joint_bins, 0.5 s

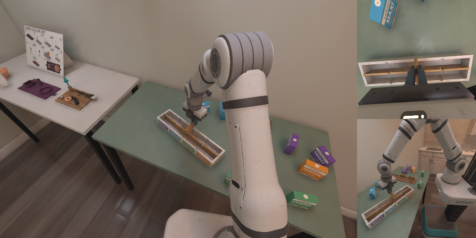R joints -19 38 103 -7 36 62, 584 168 931, 7 -5 -100, -59 -81 0, 7. Torso joints 558. Base. Camera 2 162 1588, 67 10 -74, 15 -99 0

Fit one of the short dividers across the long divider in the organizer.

124 133 128 126 122 136 0 128 128 128 128
